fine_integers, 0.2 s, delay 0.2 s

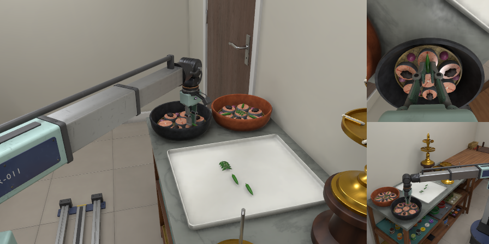R 721 -623 57, 0 0 -100, -50 87 0, 10. Base. Camera -326 -384 647, 86 -17 -48, -21 -98 -3
72095,-62329,5668,8101,-30305,-17,1028,0,0,0

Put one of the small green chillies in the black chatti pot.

72092,-62325,4873,8099,-30308,-12,2528,-13,0,0
